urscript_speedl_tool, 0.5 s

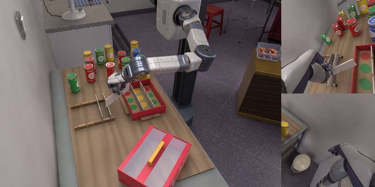R -287 515 1536, 0 100 0, -94 0 -34, 96, tips 15 -12 123, 21 106 124, 4 106 125, -13 107 122, -28 104 102. L -112 681 791, -10 99 0, 87 9 -49, 0, tips 14 -38 125, 24 -48 125, 6 -51 125, -10 -42 56, -22 -42 51. Camera 1649, 0 66 75, 100 0 0

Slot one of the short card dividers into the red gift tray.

speedl(in_tool([0.000, 0.000, 0.000, 0.00, 0.00, 0.00]), a=5) # right
rq_move(0) # right
set_thumb([0.000, 0.000, 0.000]) # right
set_index([0.000, 0.000, 0.000]) # right
set_middle([0.000, 0.000, 0.000]) # right
set_ring([0.000, 0.000, 0.000]) # right
set_little([0.000, 0.000, 0.000]) # right
speedl(in_tool([0.085, 0.106, -0.008, 0.04, 0.02, 0.68]), a=5) # left
rq_move(255) # left
set_thumb([0.000, 0.000, 0.000]) # left
set_index([0.000, 0.000, 0.000]) # left
set_middle([0.000, 0.000, 0.000]) # left
set_ring([0.000, 0.000, 0.000]) # left
set_little([0.000, 0.000, 0.000]) # left
